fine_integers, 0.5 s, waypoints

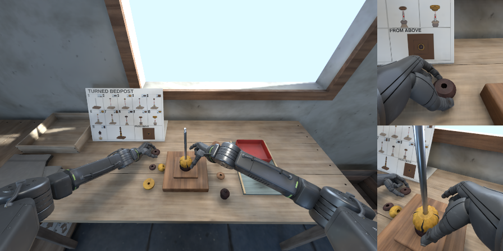R 522 -12 900, -2 58 -81, 100 4 0, 58, tips 13 -8 104, 13 88 104, 5 37 63, -8 34 55, -18 32 50. L 630 182 793, 20 -62 -76, -96 -27 -3, 28, tips 13 -11 104, 13 -64 105, 5 -37 53, -9 -35 47, -18 -35 43. Base. Head 0 42. Camera 138 1 1433, 74 0 -67, 0 -100 0
52185,-1200,90000,-18299,-18976,-5881,5795,1282,-844,10391,1293,8766,10410,531,3654,6282,-820,3424,5508,-1752,3247,4994,63003,18187,79252,20865,-15941,7983,2758,1291,-1074,10425,1290,-6443,10541,531,-3742,5311,-862,-3490,4733,-1804,-3469,4295,0,0,0,7,7347

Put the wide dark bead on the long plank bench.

52110,869,87250,-18298,-18975,-5881,2010,1295,1238,10440,1295,6489,10526,525,3704,6195,-825,3434,5370,-1820,3252,4943,63012,18194,79224,20866,-15941,7978,3109,1280,-793,10439,1264,-6688,10537,531,-3743,5303,-785,-3422,4795,-1744,-3373,4378,-14,23,1,-20,7348
